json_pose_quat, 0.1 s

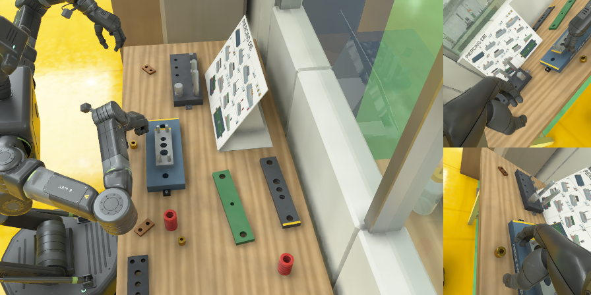R 386 -38 69, 0 0 -100, 66 75 0, 65, tips 15 7 124, 24 87 126, 6 87 125, -10 41 66, -21 39 60. L 371 273 222, 0 0 -100, -90 43 0, 23, tips 15 -28 125, 24 -66 125, 7 -66 125, -10 -40 66, -21 -39 59. Base. Camera 384 -1108 1163, 19 65 -74, 97 -26 1
{"right": {"position": [0.386, -0.038, 0.069], "rotation": [0.000, 0.354, 0.935, -0.001], "gripper": 0.065, "thumb": [0.015, 0.007, 0.124], "index": [0.024, 0.087, 0.126], "middle": [0.006, 0.087, 0.125], "ring": [-0.010, 0.041, 0.066], "little": [-0.021, 0.039, 0.060]}, "left": {"position": [0.371, 0.273, 0.222], "rotation": [0.002, -0.534, 0.845, 0.001], "gripper": 0.023, "thumb": [0.015, -0.028, 0.125], "index": [0.024, -0.066, 0.125], "middle": [0.007, -0.066, 0.125], "ring": [-0.010, -0.040, 0.066], "little": [-0.021, -0.039, 0.059]}, "base": [0.000, 0.000, 0.000]}

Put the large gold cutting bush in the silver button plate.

{"right": {"position": [0.384, -0.019, 0.056], "rotation": [-0.001, 0.275, 0.961, 0.001], "thumb": [0.015, 0.006, 0.124], "ring": [-0.010, 0.041, 0.065], "little": [-0.021, 0.039, 0.059]}, "left": {"position": [0.372, 0.273, 0.222], "rotation": [0.002, -0.534, 0.845, 0.002], "gripper": 0.024, "index": [0.024, -0.067, 0.125], "middle": [0.006, -0.067, 0.125]}}
